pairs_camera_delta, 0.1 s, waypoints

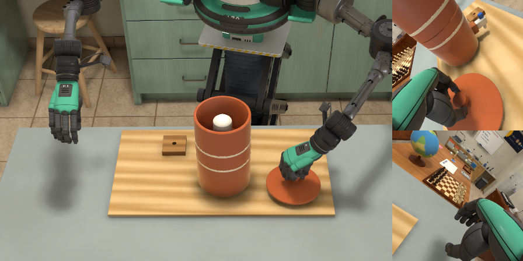R -320 5 1735, 4 86 52, -4 52 -85, 50, tips 15 14 124, 21 79 125, 4 79 125, -12 80 121, -28 82 109. L 270 125 1800, 4 72 69, 100 -7 1, 15, tips 15 -25 124, 16 -66 125, 7 -44 68, -10 -40 61, -21 -40 55. Base. Camera 1398, -4 -73 -68

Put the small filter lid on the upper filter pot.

R: position x=+0 y=-1 z=+1 grip=-1 thumb thumb_x=+0 thumb_y=+1 thumb_z=+0 index index_x=+0 index_y=+0 index_z=+0 middle middle_x=+0 middle_y=+0 middle_z=+0 ring ring_x=+0 ring_y=+0 ring_z=+0 little little_x=+0 little_y=+0 little_z=+1 | L: position x=-3 y=-32 z=-30 rotation rx=+0.3 ry=+0.7 rz=+0.4 grip=-14 thumb thumb_x=+2 thumb_y=-22 thumb_z=-7 index index_x=+3 index_y=+22 index_z=-8 middle middle_x=+0 middle_y=+0 middle_z=-3 ring ring_x=+0 ring_y=+0 ring_z=-3 little little_x=+0 little_y=+0 little_z=-2 | base forward=+0 left=-1 turn_left=+0.0
